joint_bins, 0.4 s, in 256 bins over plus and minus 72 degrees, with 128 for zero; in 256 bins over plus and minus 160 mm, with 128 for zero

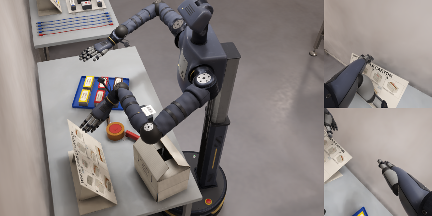R joints 55 79 -63 121 51 -30 34, 543 -271 394, 37 16 -91, 83 38 40, 30, tips 56 104 74, 27 144 97, 5 154 102, -18 145 97, -40 123 85. L joints 75 34 -87 110 26 -92 145, 607 110 362, 51 -34 -79, -55 -83 1, 96, tips 16 36 106, 21 -130 107, 4 -130 108, -13 -131 105, -30 -123 86. Torso joints 869. Base. Camera 504 1347 1648, -14 -69 -71, -98 19 2

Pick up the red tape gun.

128 130 128 130 127 128 130 79 128 128 128 128 128 128 128 128 128 128 128 128 128 128 128 128 128 128 130 128 127 129 255 128 128 128 128 128 128 128 128 128 128 128 128 128 128 128 128 117 128 129
